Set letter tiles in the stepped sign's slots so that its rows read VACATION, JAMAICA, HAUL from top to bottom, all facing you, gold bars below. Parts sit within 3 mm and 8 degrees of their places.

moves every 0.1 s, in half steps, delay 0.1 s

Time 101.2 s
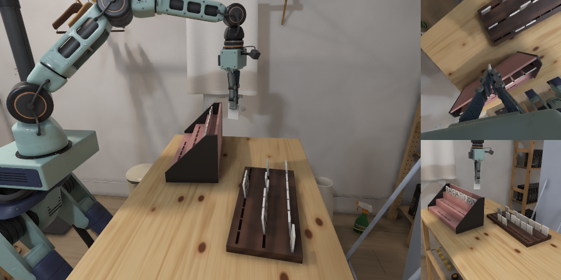C523 R518560481501600499466500406004e431482464

R451490576502410502500
R451494574502410502500e473482512
R449498576502412500500e475484514
R450504580504412500500e477488510
R446508582504412500500
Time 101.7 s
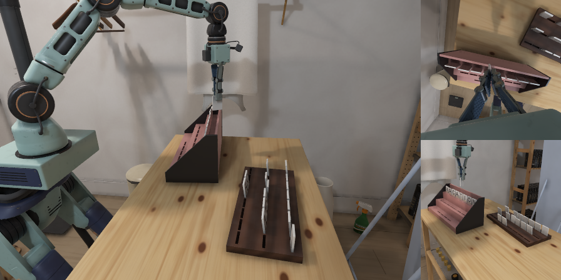C523 R505558501501600501548501412004e423476467

R446518584502414498500
R444530586502418498500
R450548580504430498500
R457564567502444500500
R469572546502462500500
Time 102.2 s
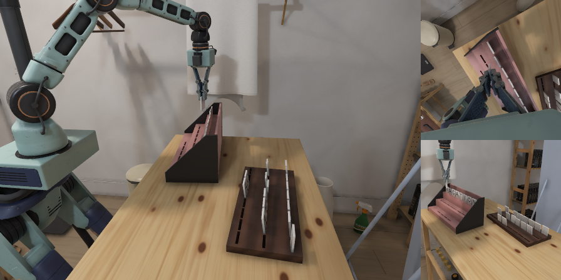C523 R489565524500600503596501472004e419475471

R484574525502478500500
R493564511502488500500
R498552504
R500534500
R500520500
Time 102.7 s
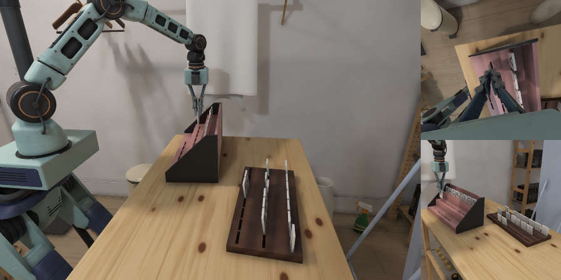C523 R485583531499600504600501493004e422480476

R500508500
hold
hold
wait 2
R504502500500498498500
R506502500500498496500
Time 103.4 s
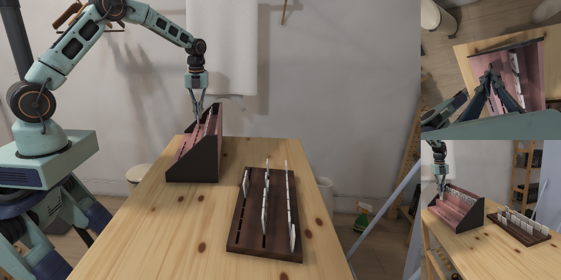C523 R485586531500600504600501492004e423481476

R502506500
R500510498
R500514498
R502516500
R500516502
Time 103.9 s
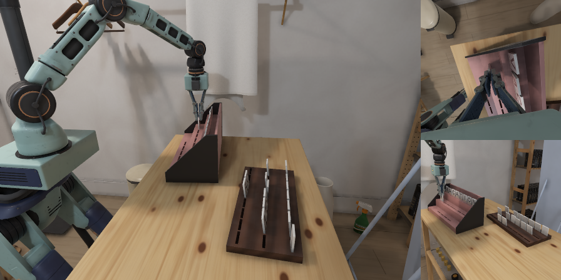C523 R485588531501600504600499493004e423481476

R500516502
R500510500
R500504500
hold
hold
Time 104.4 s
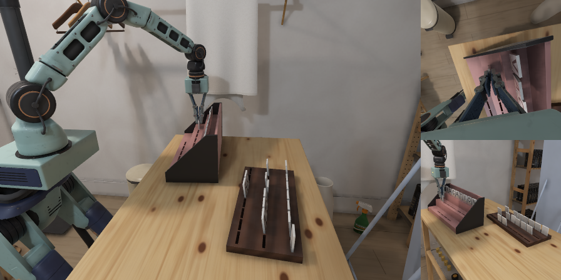C523 R485591531501600504600499493004e424482477

R500502500500500500510
R500502500500500500509
hold
hold
hold
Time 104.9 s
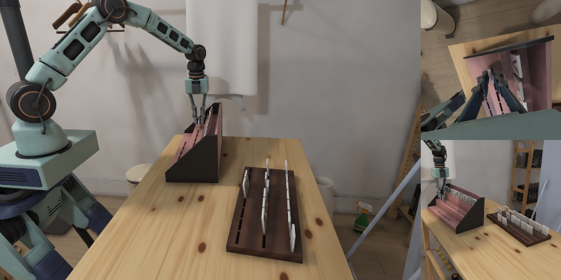C523 R485591531501600504600499493015e424482477

R500498500
R500492500
R500484500
R500470498
R500452498498502500500
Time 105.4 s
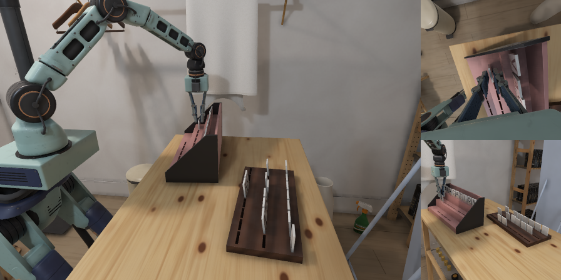C523 R485589531501600504600499493015e423482477

R505436486498512500500
R513432463498526500500e481474483
R522438438498542502500e482474477
R526448422498556502500
R532460410496566502500
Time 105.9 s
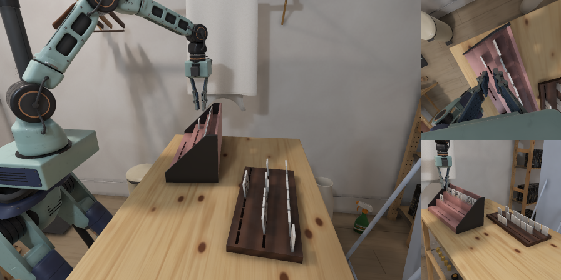C523 R489572521502600502595499469015e419476472

R533470405496574502500
R533480405496580500500
R533484403496584500500
R531490406496586500500
R532496410494586498500
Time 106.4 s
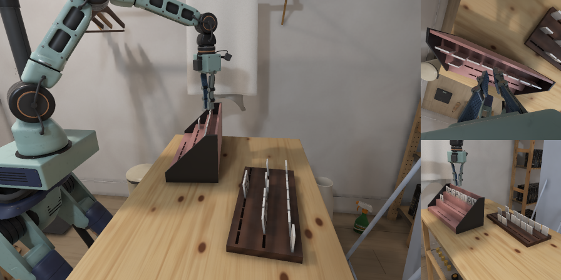C523 R498565495501600499549498413015e418472465

R530500414494584498500
R530502414494584498500e514510501
R532504412496586496516e516512503
R532508414496586494500
R532512410494586494500
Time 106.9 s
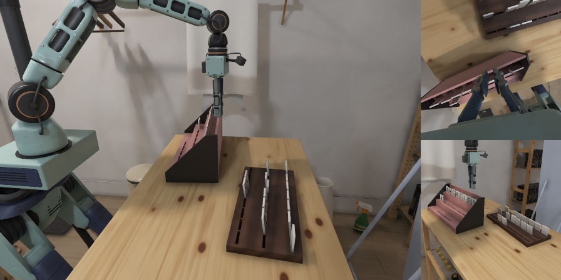C523 R507565471500600494470494405018e422473464

R530516412494584494500
R532522412493584492500
R531526408493584492500
R533534405493582492500
R532542410495576490500
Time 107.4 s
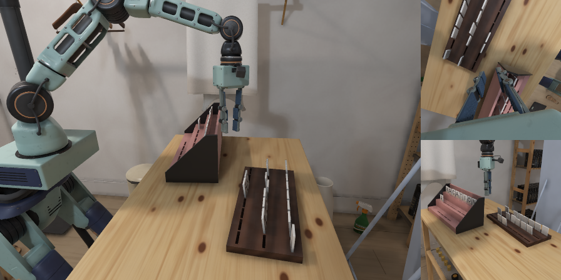C523 R516571446499599489410494457031e431480463

R530548414495566490500
R528556420495558492500
R525562432496546494500
R518564449498534494500e534544496
R512558467498522494500e524536500
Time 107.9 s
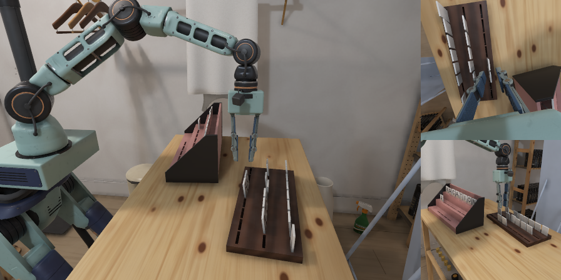C523 R524586425498599486401500511031e443491458

R507550483498514496500
R503538492498508498500
R500526498
R500512500
hold
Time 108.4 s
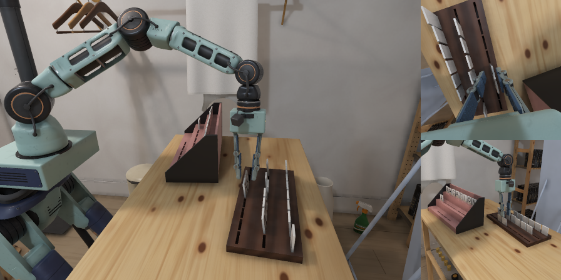C523 R525597421499599485402502520031e448499458

hold
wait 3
R500510500500502500500
R502520500500504500500
R502528500
R502528500
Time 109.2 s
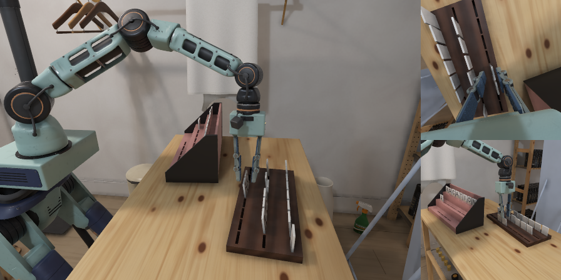C523 R525599421499599485402502522031e448500458

R500522500
R500516500500500500469
hold
hold
hold
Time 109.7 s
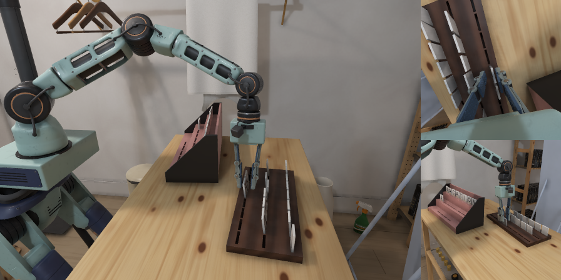C523 R525604421498599485402502522022e450502458

hold
hold
hold
R500498500
R500494500
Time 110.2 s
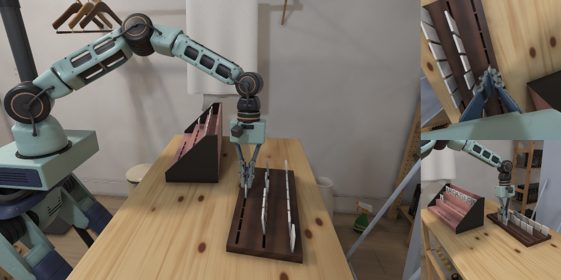C523 R525604421499599485402502522004e450502458

R500486500
R500474500
R498454502500496502500
R496434506502492502500
R493414517502486502500
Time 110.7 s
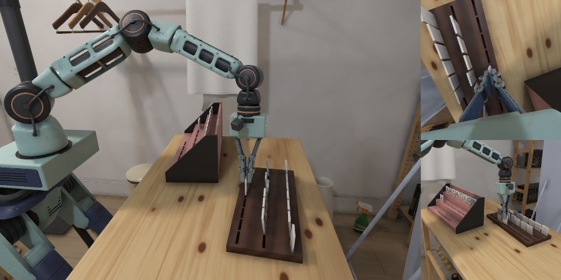C523 R525598421498599485402502521004e448499458

R488402529502478504500
R483400543502468504500
R478406556504458506500
R473416566507446508500e457454511
R469424574507434508500
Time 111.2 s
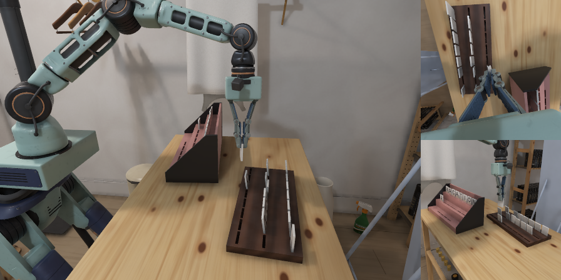C523 R521573431499599488400499495004e438486458

R466438583507424508500
R464448587509416507500
R466460587509414507500
R468470585508412505500
R466480585510410503500
